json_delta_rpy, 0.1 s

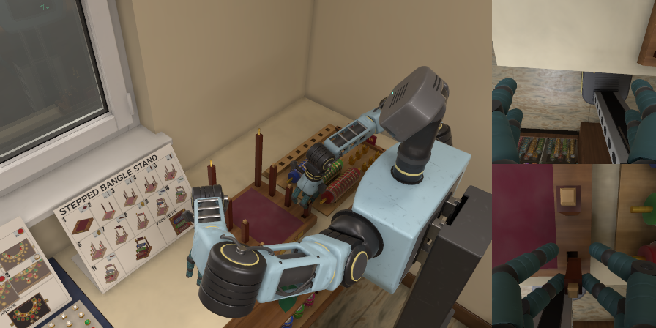R 381 -151 106, 17 -1 -98, -6 -100 0, 30, tips 19 -23 131, 19 23 131, -19 14 129, -19 -15 129. L 368 300 256, 0 0 -100, 0 -100 0, 112, tips 19 66 131, 19 -66 131, -19 -66 131, -19 66 131. Base. Camera -126 751 1174, 48 -57 -66, -76 -65 0

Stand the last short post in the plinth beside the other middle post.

{"right": {"position": {"x": 1.9, "y": 0.8, "z": -1.7}, "grip": 0.27}}
